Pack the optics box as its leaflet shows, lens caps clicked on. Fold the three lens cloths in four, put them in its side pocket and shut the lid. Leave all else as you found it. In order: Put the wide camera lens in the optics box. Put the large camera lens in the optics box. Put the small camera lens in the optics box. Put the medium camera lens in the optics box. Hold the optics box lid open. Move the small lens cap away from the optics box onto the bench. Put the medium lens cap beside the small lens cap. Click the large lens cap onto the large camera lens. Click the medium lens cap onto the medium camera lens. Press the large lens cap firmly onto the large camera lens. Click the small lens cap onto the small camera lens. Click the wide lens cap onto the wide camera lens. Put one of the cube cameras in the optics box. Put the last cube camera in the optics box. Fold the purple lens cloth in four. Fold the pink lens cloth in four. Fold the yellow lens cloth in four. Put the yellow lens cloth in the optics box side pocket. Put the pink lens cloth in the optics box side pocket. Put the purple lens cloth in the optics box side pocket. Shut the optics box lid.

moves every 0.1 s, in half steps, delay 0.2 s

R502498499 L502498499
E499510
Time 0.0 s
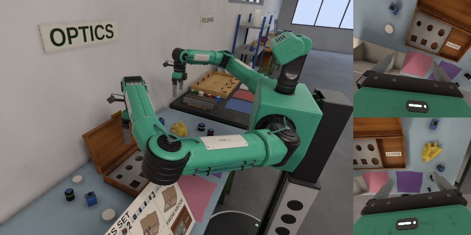C528 R509614546501600500532500595110e583573600 L464621438500600499532501595110e499577352

E496532
E494555
E492565
E494553
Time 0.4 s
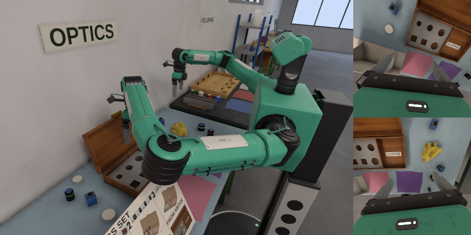C528 R509614546501600500532500595110e583573600 L464621438500600499532501595110e499577353

hold
hold
hold
hold
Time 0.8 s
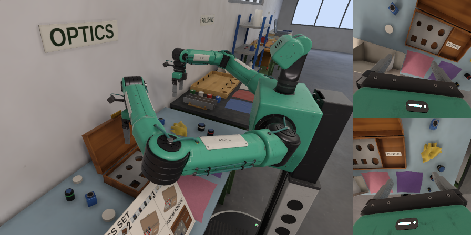C528 R509614546501600500532500595110e583573600 L464621438500600499532501595110e499577353

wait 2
R507502502500500500497
R525522519500502500500
R545542538500504500496
R555550544501506502500
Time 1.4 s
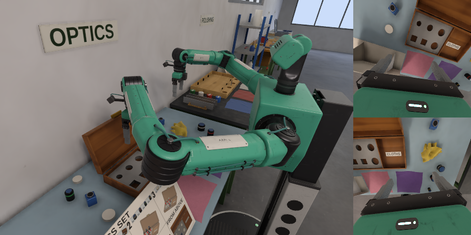C528 R509615546501600500532500595107e584573600 L464621438500600499532501595110e499577353

R556552546501506502497
R555552544500504500500
R553552543500504500496
R553550543500504500500
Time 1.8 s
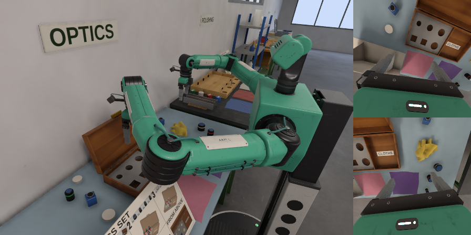C528 R520625555500600500536500593100e597579607 L464621438500600499532501595110e499577353

R553550543500506500497
R555550544500506500500e567516511
R555550544500504500496
R553550543500504500500
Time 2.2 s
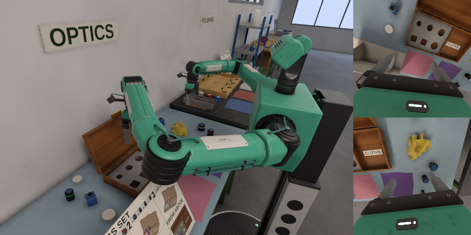C528 R532637565500600500539500592093e612586611 L464621438500600499532501595110e499577353

R553550543500506500497
R554550545
R553550543502504499497
R549552538502506499500
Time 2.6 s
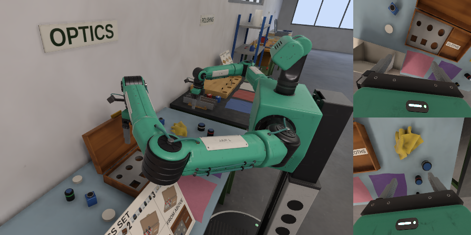C528 R543649575500600499543500590086e629590613 L464621438500600499532501595110e499577353

R543552534500506500500
R533552527
R524554519
R517554511
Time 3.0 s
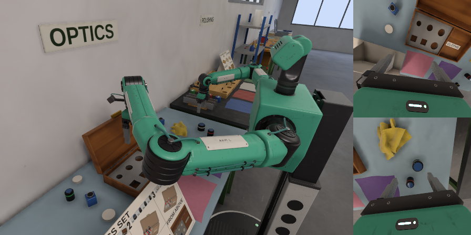C528 R554661584500600500546500589083e642593612 L464621438500600499532501595110e499577353

R511554509
R509552508e492500503
R508548506
R505528502
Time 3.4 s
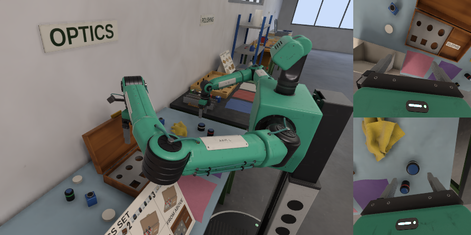C528 R558673588500600500546500589083e645595611 L464621438500600499532501595110e499577353

hold
R501498497
hold
hold
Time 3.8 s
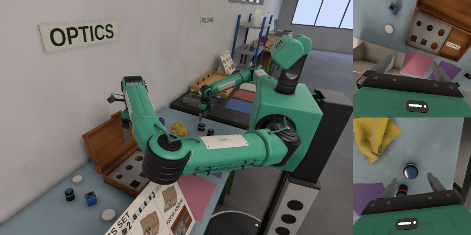C528 R559680589500600500546500589083e644595612 L464621438500600499532501595110e499577353

hold
R503496497
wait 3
R501522496500500500495
R500548494500500500490
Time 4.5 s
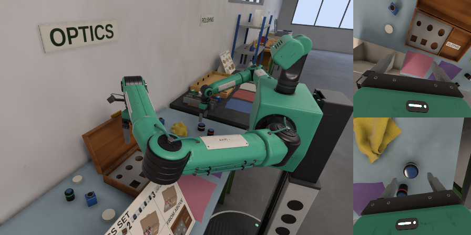C528 R559680589500600500546500589083e644595612 L464621438500600499532501595110e499577353

R499560492
R499556492
R501544496
R501528497
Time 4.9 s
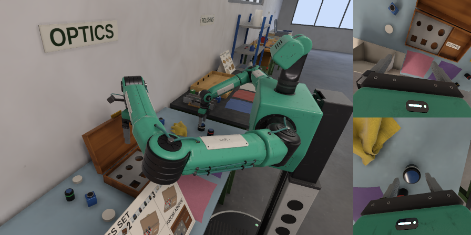C528 R559691588501600500546500589073e641597612 L464621438500600499532501595110e499577353

R501512497
hold
hold
R502498499501500502460
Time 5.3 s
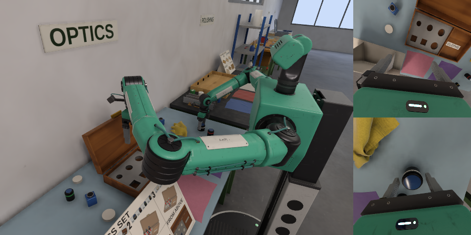C528 R559696588500600500546500589073e638599612 L464621438500600499532501595110e499577353

R502498499501500502460
R501498497500500500460
R501498497500500500490
R501498497500500500490
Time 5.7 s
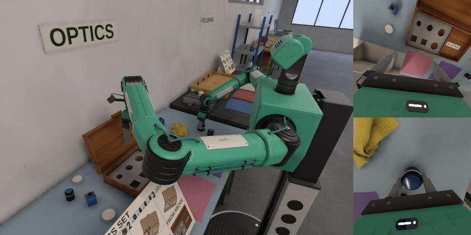C528 R559696588500600500546500589053e638599612 L464621438500600499532501595110e499577353

R501498497500500500490
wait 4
R501472497
R499446496
R496434495 L503498497
R495432491
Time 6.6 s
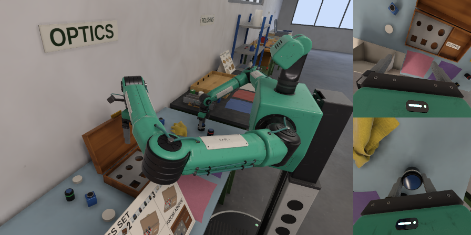C528 R559694587500600500546500589053e639598612 L464621438500600499532501595110e499577353

R488436483
R482448472
R471462457
R461476442e439496506
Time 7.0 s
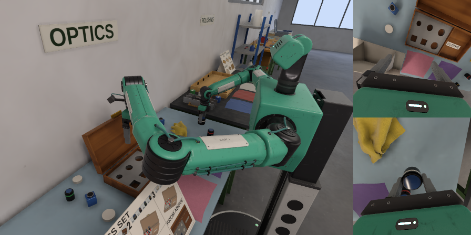C528 R557680586500600500546500589053e641596612 L464621438500600499532501595110e499577353

R453488430e417498503
R446494423e407502500
R446496421
R447496419
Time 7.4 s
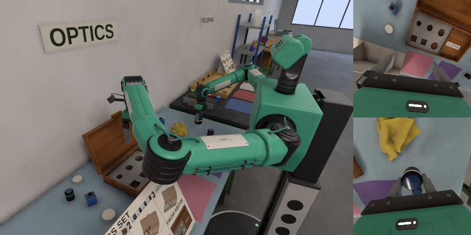C528 R548675574500600500546500589053e629595613 L464621438500600499532501595110e499577353

R447498419
R445496421
R445496421e399504471
R447498421
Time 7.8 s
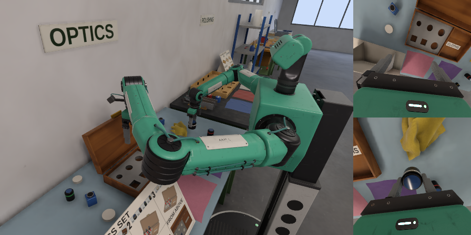C528 R536675557500600500546500589053e608597611 L464621438500600499532501595110e499577353

R447496421
R447496421
R445496421
R446498423
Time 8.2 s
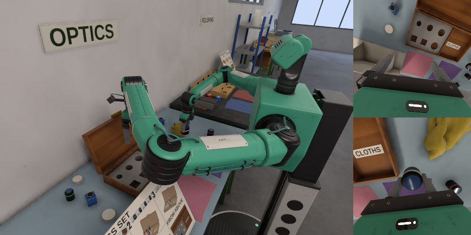C528 R524675539500600500546500589053e587599603 L464621438500600499532501595110e499577353

R447498421e417504444
R447496421
R445494421
R448496423
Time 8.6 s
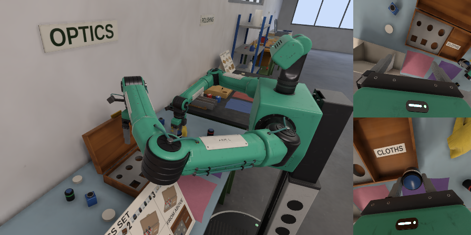C528 R511675522500600500546500589053e569600592 L464621438500600499532501595110e499577353

R448498423
R446498423
R446496423
R448496423
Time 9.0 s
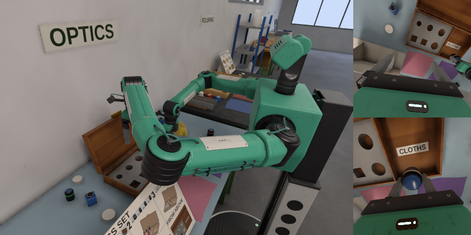C528 R499675504500600501546499589053e553602578 L464621438500600499532501595110e499577353

R453500430
R458506438
R467512454
R478520467
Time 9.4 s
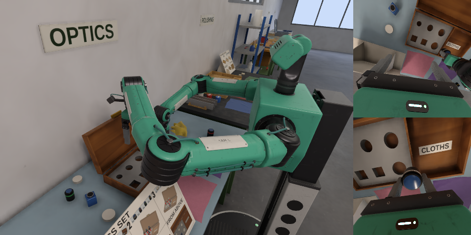C528 R487675487500600500546499589053e542604561 L463621438500600499532501595110e499577353

R487526481
R492528490
R496528495
R501524497
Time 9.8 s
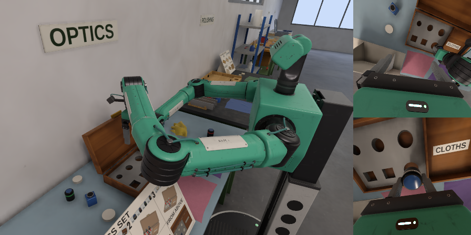C528 R481680479500600501546499589053e537607551 L464621438500600499532501595110e499577353

R502514499
hold
hold
hold
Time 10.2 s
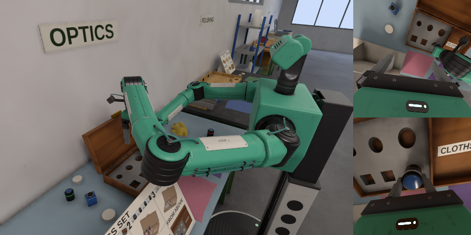C528 R480686478500600500546500589053e537610549 L464621438500600499532501595110e499577353

hold
hold
R504496505
hold
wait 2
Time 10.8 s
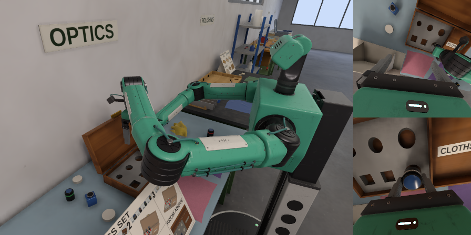C528 R480686479500600500546500589053e537610549 L463621438500600499532501595110e499577353

R504504505
R507512508
R506512506
R503508503
R503504501
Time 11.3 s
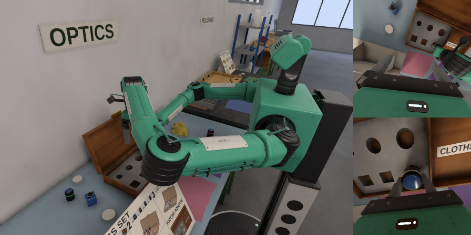C528 R481687479500600500546500589053e538611550 L464621438500600499532501595110e499577353

hold
hold
hold
R504498499
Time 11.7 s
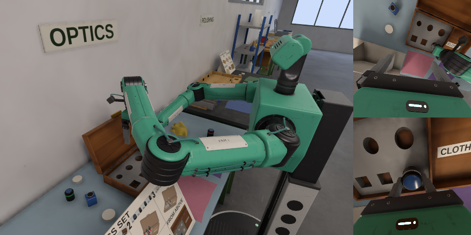C528 R481689480500600500546500589053e538612550 L464621438500600499532501595110e499577353

R503500497
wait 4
R502496499
R502500499
R504504499
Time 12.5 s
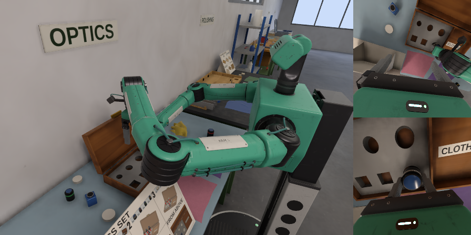C528 R481689479500600500546500589053e538612549 L464621438500600499532501595110e499577353

R504508501
R503508501
R504512501
R502508499
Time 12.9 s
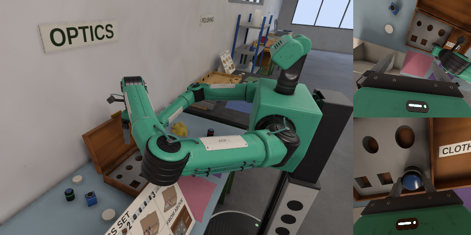C528 R481690479500600500546500589053e538612549 L464621438500600499532501595110e499577353

R502508499
R503508501
hold
hold
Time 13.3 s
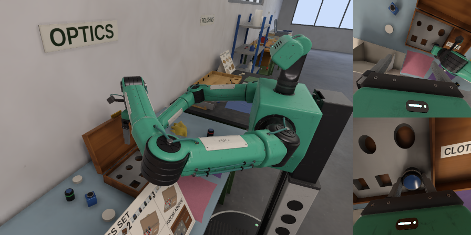C528 R481693479500600500546500589053e538614548 L464621438500600499532501595110e499577353

hold
R504498501
R503500501500500500515
hold
hold
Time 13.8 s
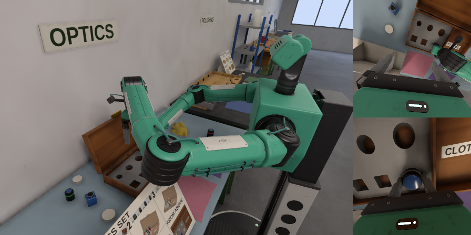C528 R481694479500600500546500589053e538614548 L464621438500600499532501595110e499577353

hold
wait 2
R505466502
R510434505
R518426515
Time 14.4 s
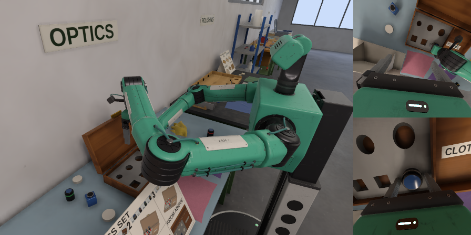C528 R481694479500600500546500589068e538615548 L464621438500600499532501595110e499577353

R528436526
R541450539
R556468551
R565484560
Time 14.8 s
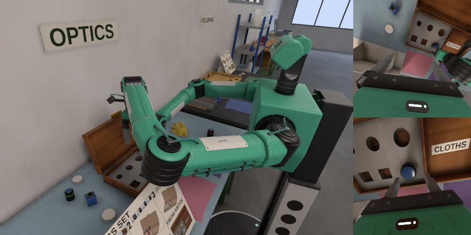C528 R484680482500600500546500589068e539607555 L464621438500600499532501595110e499577353

R571494566
R574498568
R574498568e556490570
R574498568e562490570
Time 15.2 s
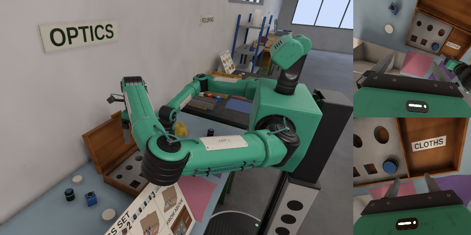C528 R497676494499600500546500589068e548604571 L464621438500600499532501595110e499577353

R574498568e564494565
R576500567e571494564
R573498566
R574498568
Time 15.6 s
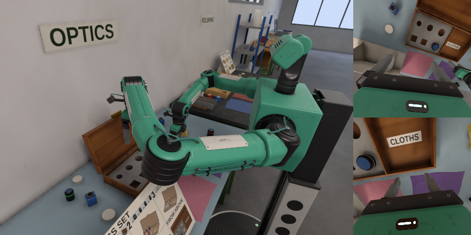C528 R513676509499600500546500589068e562602587 L464621438500600499532501595110e499577352

R573498566
R573498566
R571498566
R572498568
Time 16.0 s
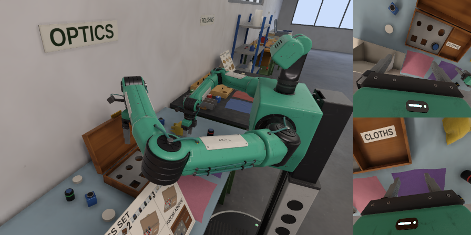C528 R530675524499600500546500589068e580600600 L464621438500600499532501595110e499577353

R573498566
R573500566e602486526
R573498566
R573498566
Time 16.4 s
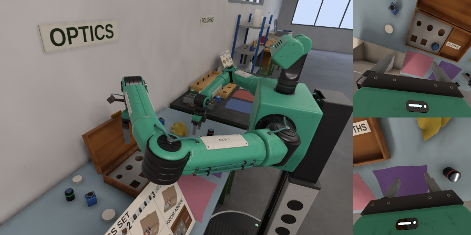C528 R545675539500600500546500589068e603599609 L464621438500600499532501595110e499577353

R571500564
R568504561
R561510555
R548522547
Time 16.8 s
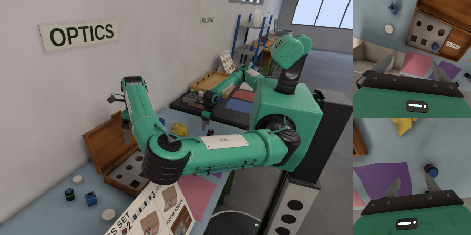C528 R561675554500600500546500589068e629596613 L464621438500600499532501595110e499577353

R536530536
R520520521
R506504506
hold
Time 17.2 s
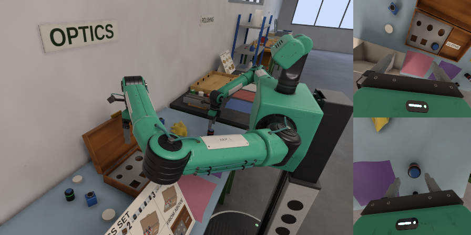C528 R572680565500600500546500589068e647595611 L464621438500600499532501595110e499577353

hold
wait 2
R501498496
hold
hold
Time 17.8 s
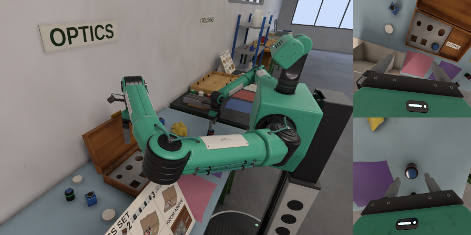C528 R573681566500600500546500589068e648595611 L464621438500600499532501595110e499577353

hold
R499520496
R497540497
R497548497
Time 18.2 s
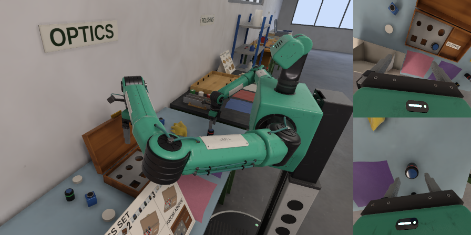C528 R573681565500600500546500589068e648595611 L464621438500600499532501595110e499577353

R499546498
R499538498
R501530497
R501516497
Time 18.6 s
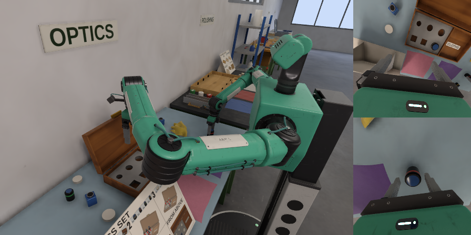C528 R572692565500600500546500589068e643598612 L464621438500600499532501595110e499577353

hold
hold
R502498499500500500460
R502498499500500500460
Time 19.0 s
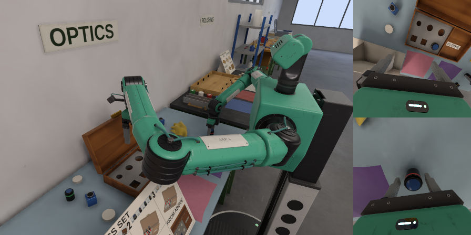C528 R572695565500600500546500589068e641599612 L464621438500600499532501595110e499577353

R502498499500500500460
R501498497500500500490
R501498497500500500490
R501498497500500500490
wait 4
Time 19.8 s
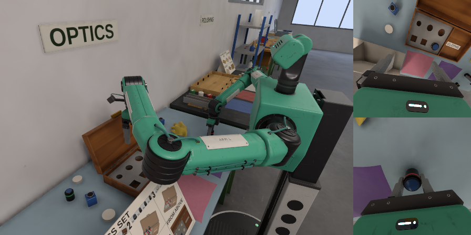C528 R572695565500600500546500589044e641599612 L464621438500600499532501595110e499577353

R501472497
R499444498
R496432495
R493430492
R483434487
